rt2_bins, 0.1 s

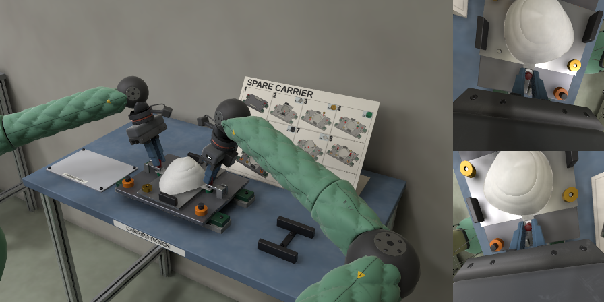R 821 161 90, -2 34 -94, 100 5 0, 14. L 811 341 90, 2 -34 -94, -100 -5 0, 14. Base. Camera 12 -466 726, 72 51 -48, 57 -82 -1

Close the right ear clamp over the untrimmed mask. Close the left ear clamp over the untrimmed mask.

0 128 128 128 128 128 128 176 128 128 128 128 128 128 176 128 128 128
